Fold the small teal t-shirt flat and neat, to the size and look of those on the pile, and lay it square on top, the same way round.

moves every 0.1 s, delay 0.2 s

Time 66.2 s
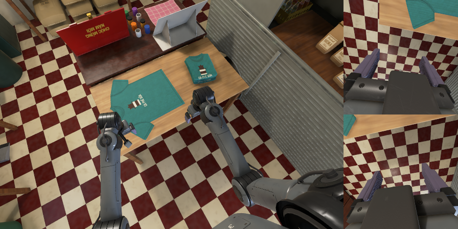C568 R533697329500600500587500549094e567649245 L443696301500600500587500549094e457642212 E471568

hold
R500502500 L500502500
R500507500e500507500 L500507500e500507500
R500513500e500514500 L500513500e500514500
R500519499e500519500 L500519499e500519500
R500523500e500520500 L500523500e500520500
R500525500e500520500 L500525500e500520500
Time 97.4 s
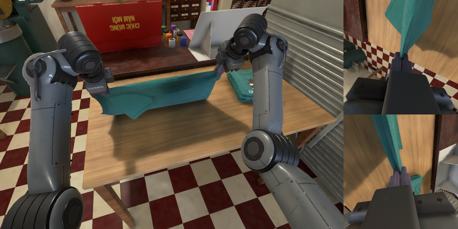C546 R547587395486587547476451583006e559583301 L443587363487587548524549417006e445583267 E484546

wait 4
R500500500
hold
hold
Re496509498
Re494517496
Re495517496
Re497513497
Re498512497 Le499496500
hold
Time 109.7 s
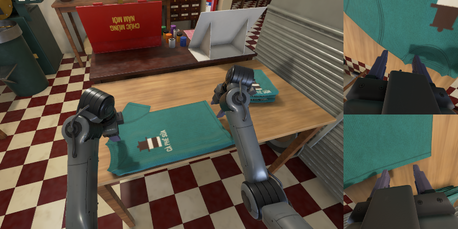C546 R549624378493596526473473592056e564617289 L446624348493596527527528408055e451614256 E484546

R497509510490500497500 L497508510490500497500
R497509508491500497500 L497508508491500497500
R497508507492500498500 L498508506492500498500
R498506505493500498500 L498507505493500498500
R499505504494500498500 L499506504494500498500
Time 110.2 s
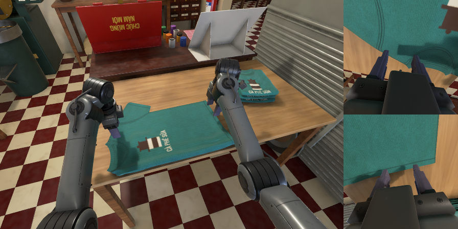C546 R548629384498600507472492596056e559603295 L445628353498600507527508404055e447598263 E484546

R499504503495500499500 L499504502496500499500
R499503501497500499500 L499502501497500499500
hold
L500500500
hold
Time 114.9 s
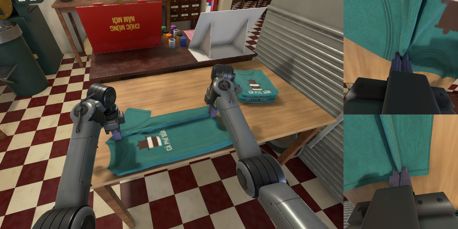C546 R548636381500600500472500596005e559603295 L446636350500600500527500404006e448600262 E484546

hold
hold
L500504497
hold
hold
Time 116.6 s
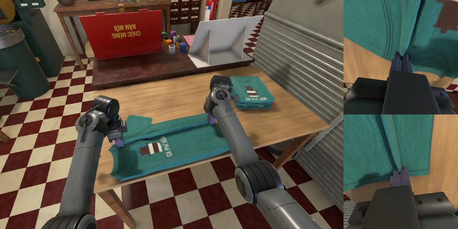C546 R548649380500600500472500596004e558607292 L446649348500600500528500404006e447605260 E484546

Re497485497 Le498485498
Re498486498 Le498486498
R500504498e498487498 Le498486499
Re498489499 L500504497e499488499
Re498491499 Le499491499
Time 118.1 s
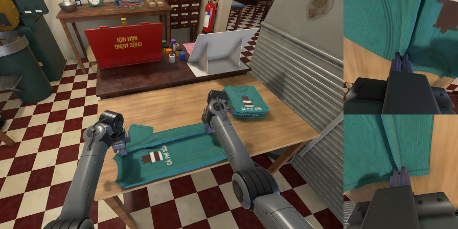C546 R548664380500600501472499596004e557613290 L446664348500600501528501404006e445609258 E484546

R501492498502500501500 L501492498503500501500
R502490497503501501500 L501490498504500501500
R502490496504501501500 L501490497504500501500
R501489495504500501500 L500489495504500501500
R501487494504500501500 L501487494504500501500
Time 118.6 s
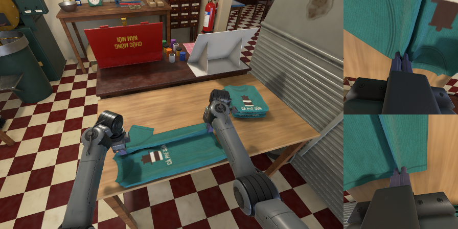C546 R549660378498600506473494596004e559619287 L446660347498600506528507404006e447616255 E484546

R502486494505500501500 L501487494505500502500
R502487494505500501500 L502487494505500502500
R502487493504500502500 L502487493504500501500
R502486493505500502500 L501486494504500501500
R503486494505500501500 L501486494505500502500
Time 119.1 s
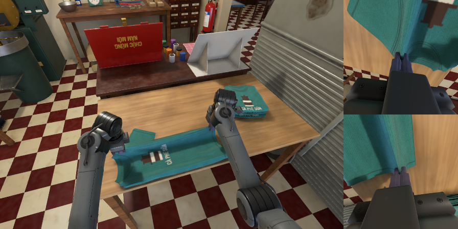C546 R550652375496599515473484595004e562625282 L447653343495599515528516405006e450623250 E484546

R503487493505500501500 L502486492506500502500
R502486492506500502500e507508492 L503486491506500502500
R502486490506500502500 L503486491505500501500
R503485490506500502500 L503486490505500501500
R504485490506500502500 L503485489506500502500
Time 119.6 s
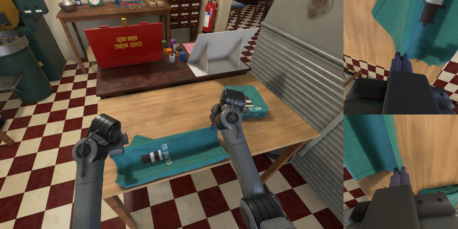C546 R551645371493596526473473593004e566631277 L448645339492596526527527408006e452629245 E484546

R504485489506500501500 L503485489506500502500
R503485488506500501500 L503486489506500502500
R503486488506500502500 L504485488506500502500
R503486488506500502500 L503486488505500502500
R503487488506500502500 L503487488505500502500e497509490
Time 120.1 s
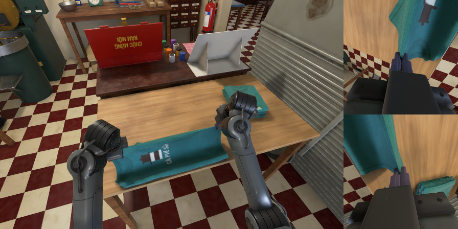C546 R553636364490593537474462589004e569636272 L450636333489592537526538411006e455634239 E484546

R504487488505500502500 L504487488505500501500e495509489
R503488488504500501500 L504488487504500501500e497507491
R504488488503500501500 L503488488504499501500e497506492
R504488487503500501500 L504489488503499501500e499506493
R504489487504500501500 L504489487503500501500e501505494
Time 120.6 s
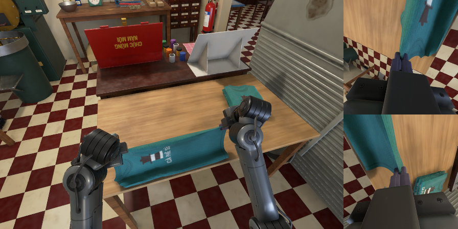C546 R555629357487588545476453585004e572639267 L452629326487588545525547415006e454639234 E484546

R504490487504500501500 L504490486503500501500
R504490486503500501500 L504490486503500501500
R503491487503500501500 L503490488503500501500e497504494
R503491489 L503491489502500501500e493504494
R503493490502500500500 L503493489502500501500e494503495
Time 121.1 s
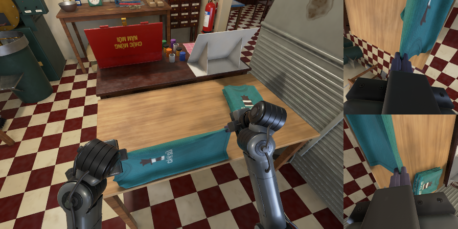C546 R557623350486585551477447582004e576642264 L455623318485585551524553419006e454641230 E484546

R503494491503500500500 L503494491502500500500e497503495
R503495492502500501500e495504494 L502495492502500500500e493502497
R502496494501500501500e489505495 L502496494e487502497
R500497496e491504495 L501497496e486501498
R500498497502500500500e494503496 L500498497501500501500e488500499
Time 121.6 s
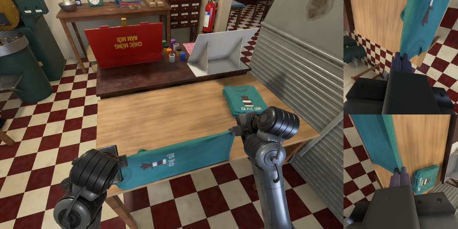C546 R559619345485583554477444580004e575643261 L456619313484583554524556421006e449643228 E484546

Le493501499
R501499499 L501500499
hold
hold
hold
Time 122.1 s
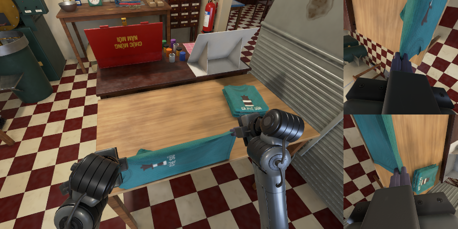C546 R559618343485582555477443579004e574644260 L456619312483582555523557421006e446643228 E484546

hold
hold
hold
hold
hold
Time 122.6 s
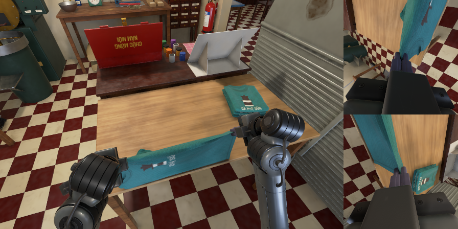C546 R559618343485582555477443579004e574644260 L456619312483582555523557421006e446643227 E484546

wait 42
R501500499 L500500498
R501501496501500501500 L501500496501500500500
R502501493503500501500 L502501493503500500500
R502501491503500501500 L502501491503500501500
R503502490503500501500 L502502490503500501500
R503501491504500501500 L503501491503500501500
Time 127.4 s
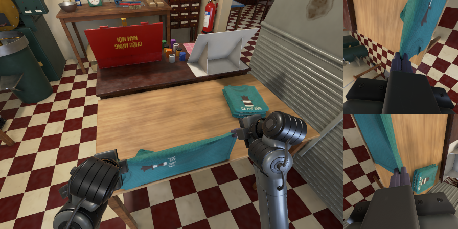C546 R560619341484581557478441577004e573646256 L457619310483581557523559423006e445644225 E484546

R503501491503500501500 L503501491503500501500
R503501491503500501500 L503502491503500501500
R502501491503500501500 L503501491503500501500
R502502491503500500500 L502501491503500501500
R502501493503500500500 L502501493
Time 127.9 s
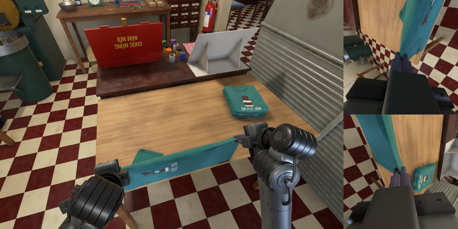C546 R561619336482577562479436574004e572649249 L459620304482577562522564427006e440647220 E484546

R502501495502500501500 L501501495501500500500
R501500498
L500500500
hold
hold
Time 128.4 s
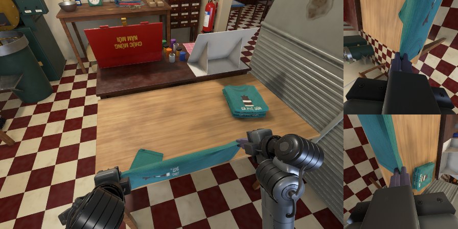C546 R562620333481575564479433572004e571651246 L459620302481575564522566428006e439647217 E484546

hold
hold
L500500500
hold
hold
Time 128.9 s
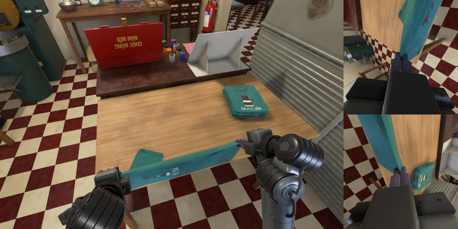C546 R562620333482575564479434572004e571651246 L459620302481575564522566428006e439647217 E484546

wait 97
R500501501 L500501501
R500502502500500500500 L499502501
R499504502499500499500 L499504502499500500500
R499505503498500499500 L499505503498500500500
R499506505497500499500 L499506504497500499500
R499507506497500499500 L499507505497500499500
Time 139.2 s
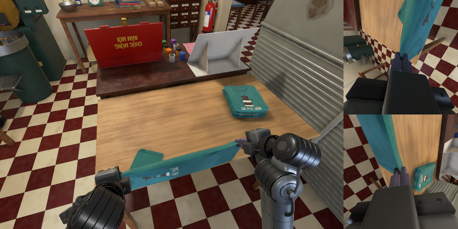C546 R562622334482576562479435573004e571650246 L459622302481576562521565427006e439647217 E484546

R498508506497500499500 L498508507496500499500
R498508507497500499500 L497509508496500499500
R498509509496500499500 L498509508496500499500
R497509509496500499500 L498508509496500499500
R497508510496500499500 L497508510496500499500
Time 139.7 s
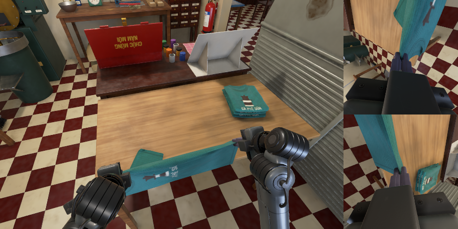C546 R561626338484581557477441577004e572649249 L458626306483581556523559422006e442647219 E484546

R497508510496500499500 L496508510496500499500
R497508510496500499500 L496507511496500499500
R497507511496500499500 L497507511496500499500
R497507511496500499500 L497508511496500498500
R497508511496500499500 L497508511496500498500
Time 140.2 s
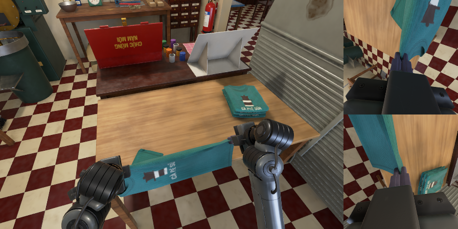C546 R559631344486585550476448582004e572647254 L456631312485586550524552418006e446646222 E484546

R497508511496500499500 L497508510496500499500
R497508511496500499500 L497508510496500499500
R497508510496500498500 L496508510496500499500
R497509510495501498500 L497508510495500499500
R497508510494501499500 L497508510495500499500
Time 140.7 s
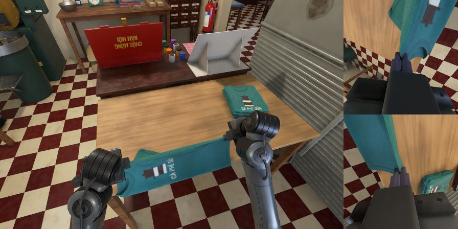C546 R557635350488590543475455586004e571645259 L454636318488590543525544414006e448644226 E484546

R498508510495500499500 L497508510495500498500
R498508510495500498500 L497508510495500498500
R497509510494500498500 L497509510495500499500
R497508510495500499500 L497508510495500499500
R497508510495500499500 L497507510495499498500
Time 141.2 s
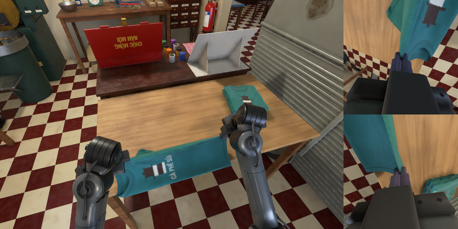C546 R556640355491594533474466590004e570641265 L453640324490594533526535410006e451640232 E484546

R497508510495500498500 L497508510495499498500
R497508510495500498500 L497508511495500499500
R498507510495500499500 L497508510495501499500
R498507511494500499500 L497508510495500499500
R497508510494500498500 L497508510495500499500
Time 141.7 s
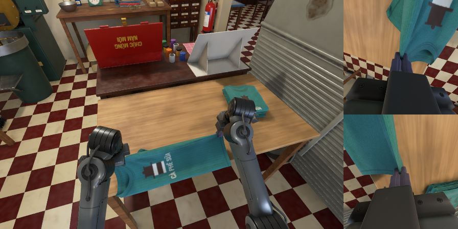C546 R554645361493597524473475593004e568636271 L451645329493597523527524407006e451635238 E484546

R497508510495500498500 L497508510495500498500
R497508510495500498500 L497508510495500498500
R497508510495500499500 L497508510495500499500
R497508511496500499500 L497508511496500499500
R497508511496500499500 L497508511496500499500
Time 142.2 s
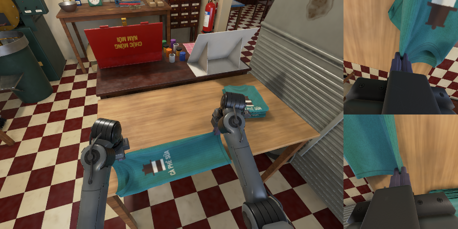C546 R552649367496599513473486595004e565630278 L450650335496599513528514405006e451629244 E484546

R497508510495500498500 L497508510495500499500
R497508510495500498500 L496508510495500498500
R497508511496500499500 L496508511496500498500
R497508510496500499500 L497507511496500499500
R498508510495500499500 L497507510496500499500
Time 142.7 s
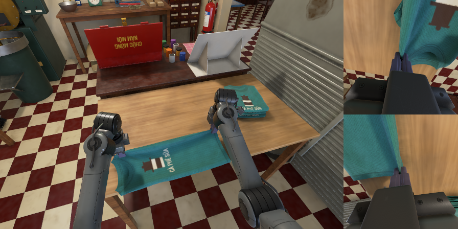C546 R551654373499600505472495596004e562623284 L448654341499600504528505404006e450621251 E484546

R498507511495500499500 L497508510496500499500
R497506511496500498500 L497507511496500499500
R497506509497500498500 L497506510496500499500
R498506507497500499500 L498505507497500499500
R499505505 L499505505498500499500
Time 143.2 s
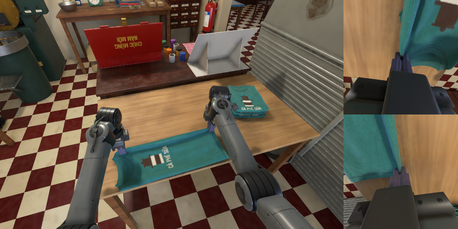C546 R549658378502600496472504596004e559611291 L446659347501600496528496404005e448609259 E484546

R499503504498500500500 L499504504
R499502503 L499502503499500500500
hold
R500500500
R500501499499500499500
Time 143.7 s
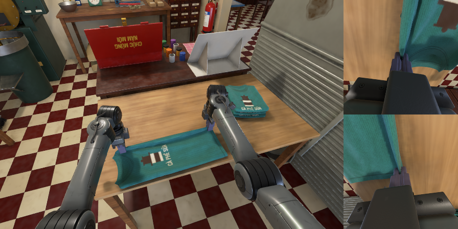C546 R548660380502600494472507596004e558605294 L446660349502600493528493404006e447601262 E484546

hold
R500499500
hold
hold
hold
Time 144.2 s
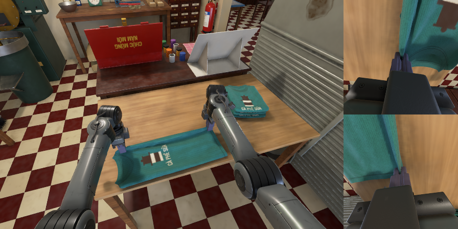C546 R548660380502600493472507596004e557604294 L446660349502600493528493404005e447601262 E484546

hold
R500500500501500501516 L500500500501500500515
R500500501502500501526 L500500500502500500525
R500500501503500501500 L499500501503500501500
R499500502504500501536 L498500503504500501535
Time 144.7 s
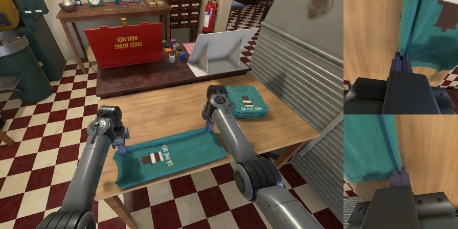C546 R549660380501600495472506596004e558606294 L446660349502600495528494404005e447603261 E484546

R499500504504500501500 L498500505504500501500
R498499506504500501511 L498500506504500502531
R498499507504500501500 L498499507504500502500
R498500507504500501500 L499499507504500501500
R498500507504500501500 L498499506504500501500
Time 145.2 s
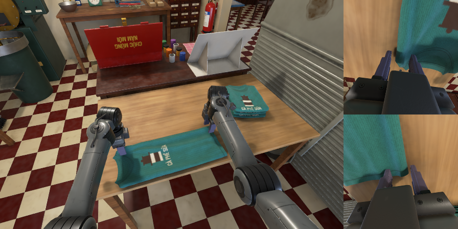C546 R548660383499600502472498596045e558609292 L445660351499600502528503404045e447607260 E484546

R498500507505500501500 L498500506505500501500
R498500507505500501500 L498500507505500501500
R498500507504500501500 L498501507504500501500
R498500507503500501500 L498500507503500501500
R498500507503500501500 L498500507503500501500
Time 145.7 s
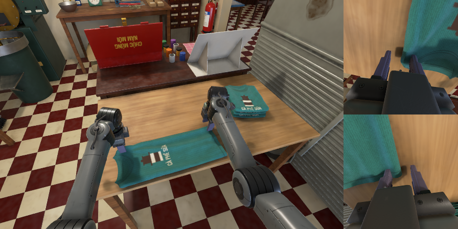C546 R547660387497599511472489595045e557610292 L444660355497599511528511405045e446608259 E484546

R498501506503500501500 L498501507503500501500
R499502505 L499502505
R499502504501500500500 L499502503501500500500
R499501503 L499501503
R500502501 L500502502
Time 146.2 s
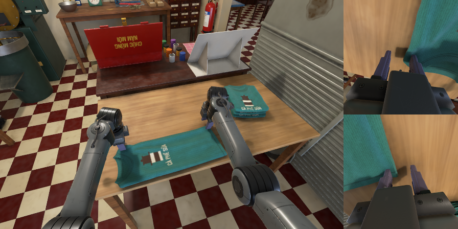C546 R546660390496599515473485595045e557609292 L443661358496599514528515405045e446606260 E484546

R500502500 L500502501
hold
L500500499
R500497500501500501500 L500496499501500501500
R500493499502500501500 L500493499502500501500
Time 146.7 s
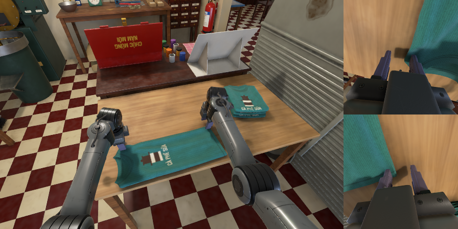C546 R546661390496599515473485595045e557609292 L443661359496599515528515405045e446606260 E484546

R500488498504500501500 L501487499504500501500
R500482498506500502500 L500482498506500501500
R501478495507500502500 L501478495507500502500
R503475491508500502500 L502475491508500503500
R504475487507500502500 L504475487508500502500
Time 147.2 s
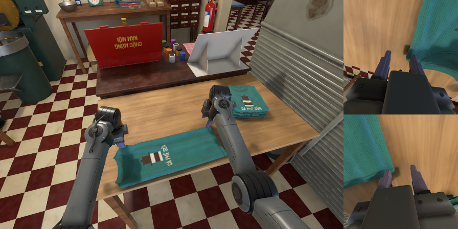C546 R546653389493597524473475593045e557617288 L443653357493597524528525407045e445615255 E484546

R504479486506500502500 L505479486506500502500
R502488491 L503488491503500501500
R500496497
R500499501500500500500
hold
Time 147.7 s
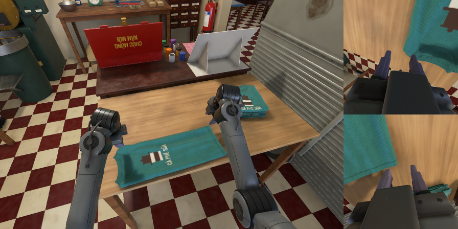C546 R547644384491594532474466591045e559624282 L444644352491594532527534410045e445623249 E484546

hold
hold
R498500500500501500500 L501499498501499500500
R497500500499503500503 L502499496502498499503
R496500498499504501500 L502500492502496498500
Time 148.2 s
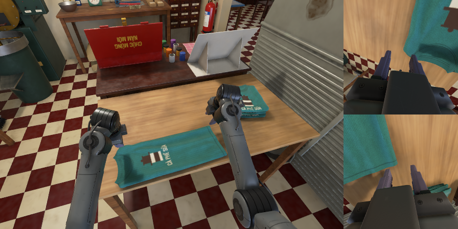C546 R547644384491594532474466591045e559624282 L445644352490594533527534410045e445623249 E484546

R495500498499505501505 L503501489503495498505
R493501497498507501500 L506500486504494498500
R492501497497509502507 L507500484505492497507
R491501496497510502500 L508500483506492496500
R490501496497510501510 L509501483506492496503
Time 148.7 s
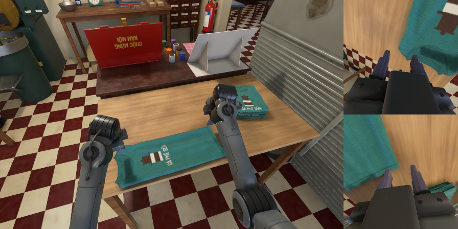C546 R544644383493595530487469594045e558624283 L447644345491592539538539416052e446631242 E484546

R490502496496510501500 L510501483506491496500
R490501496497510502500e496493505 L510500484506491496500
R489501496497509502500e495494504 L510500485506491496500
R489502496497509502505e496495503 L509501486505491497505
R489502495497510502500e496495502 L510501486505491497500
